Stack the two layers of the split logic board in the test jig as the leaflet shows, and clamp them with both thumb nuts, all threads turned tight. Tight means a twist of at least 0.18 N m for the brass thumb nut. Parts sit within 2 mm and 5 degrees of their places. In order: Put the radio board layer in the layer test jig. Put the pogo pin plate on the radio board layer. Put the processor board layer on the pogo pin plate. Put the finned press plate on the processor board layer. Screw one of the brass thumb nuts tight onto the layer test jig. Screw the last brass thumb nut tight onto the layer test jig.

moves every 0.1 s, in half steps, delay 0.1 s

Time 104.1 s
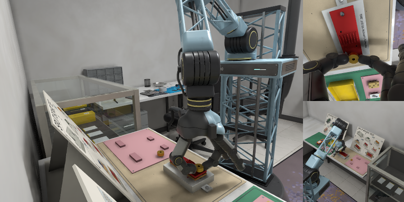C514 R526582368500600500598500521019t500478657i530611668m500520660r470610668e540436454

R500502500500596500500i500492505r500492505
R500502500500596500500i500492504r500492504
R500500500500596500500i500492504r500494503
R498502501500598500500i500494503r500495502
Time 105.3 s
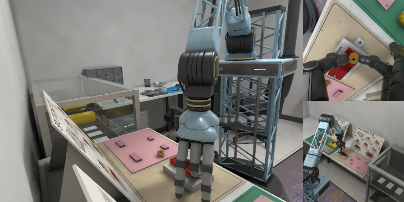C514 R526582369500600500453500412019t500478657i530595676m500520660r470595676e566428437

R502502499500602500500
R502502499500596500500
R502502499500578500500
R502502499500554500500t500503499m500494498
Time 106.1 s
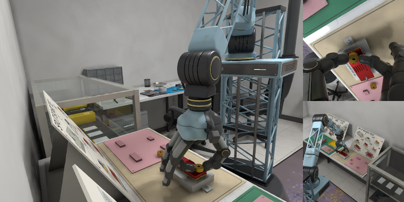C514 R526582369500600500400500492021t500477658i530595676m500522660r470595676e578429430

R498500501500418500500t500498499m500500499
R498500501500402500500t500495500m500504499
R498500501500396500500t500494500i500513493m500505499r500513493
R500502500500396500500i500517491m500504500r500520489
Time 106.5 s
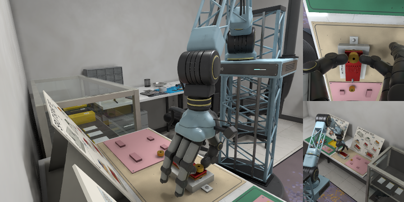C514 R526582369500600500421500439026t500475657i530595676m500524660r470595676e571428434

R500502500501398502500t500498500i500520488m500501500r500520488
R500502500501398502500i500516489m500500501r500515489
R500502500500398500500i500512490r500510492
R498504499500398500500i500508493r500507494
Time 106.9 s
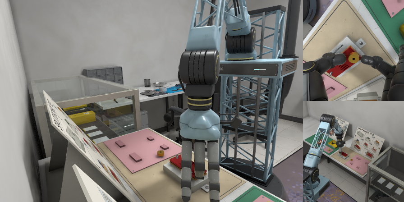C514 R526581368499600500489500401033t500471657i530616664m500527660r470617663e562428440

R498504499500400500500
R499502498502404499500
R500500500500404500500r500501499
R500502500500404500500
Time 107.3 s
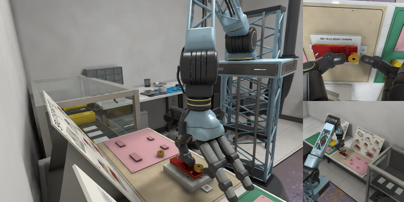C514 R526582368500600500561500421033t500471657i530624657m500527660r470624657e552430446

R502504499500404500500
R502504499500402500500
R502502499500404500500
R502502499500408500500t500501501m500499500
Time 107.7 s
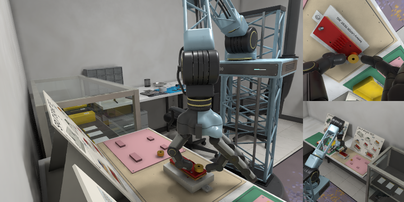C514 R526582368500600500599500484033t500471657i530624657m500527660r470625657e543433451

R502504499500408500500t500504501m500495500
R500506500500408500500t500505500m500495500
R500506500500416500500m500495500
R500506500500432500500t500503500m500495500
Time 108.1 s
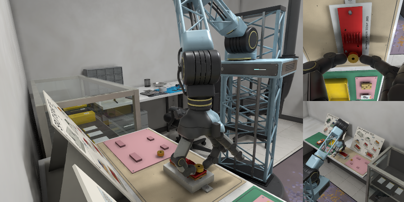C514 R526582368500600500585500553027t500474658i530624657m500523660r470625657e536438457

R502504499500456500500t500503500m500495500
Rt500503500m500500499
Rt500500499m500498499
Rt500502498i500496504m500494497r500496504
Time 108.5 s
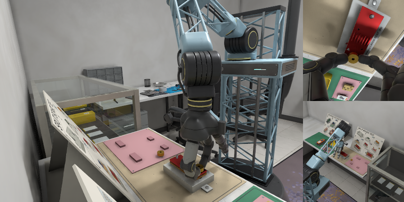C514 R526582368500600500561500579021t500476658i530624657m500520661r470625657e533441459

R500502500t500504497i500493506m500490495r500493506
R500502500500516500500i500493506r500493506
R499502498500538500500t500505498i500492506m500490496r500492506
R499500498500562500500i500492506r500492506
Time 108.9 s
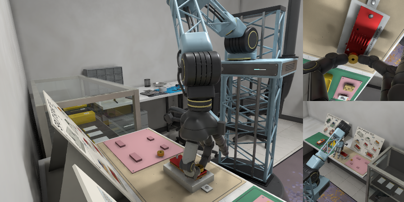C514 R526582368500600500565500576020t500476657i530619662m500519659r470619662e533441458

R498500499500582500500i500492506r500492506
R498500499500592500500i500492505r500492505
R498502501500594500500i500492505r500492505
R498502501500594500500i500494504r500493504
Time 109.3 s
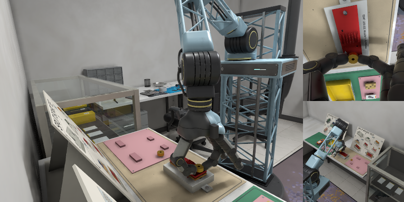C514 R526582368500600500596500528019t500477658i530609669m500519660r470609669e539436454

R498500501500596500500i500494503r500493504
R498502501500596500500
R499502502500596500500i500498501r500495502
R499500502500598500500i500496502
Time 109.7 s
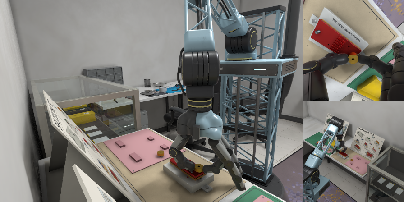C514 R526582368500600500590500456019t500477658i530601674m500519660r470601674e547432449

R499502502500598500500r500497501
R499502502499598498500i500497501r500496501
R499502504499600498500i500498501
R499502504500600500500
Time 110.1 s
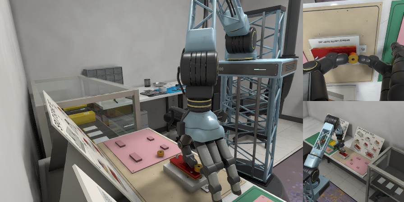C514 R526582368500600500536500407019t500477658i530597675m500519660r470596675e555430443

R501502504500602500500i500497501
R501502504499602498500
R501502504499602498500
R503502503502602499500
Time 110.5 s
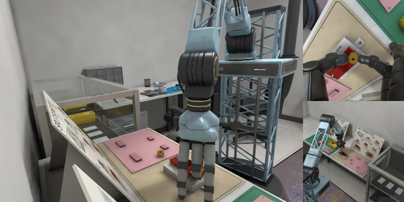C514 R525582368500600499459500409019t500477657i530594677m500519660r470594676e565428438

R503502503502602499500
R502502501500600500500
R504502501500586500500
R504502501500564500500t500504498m500492496
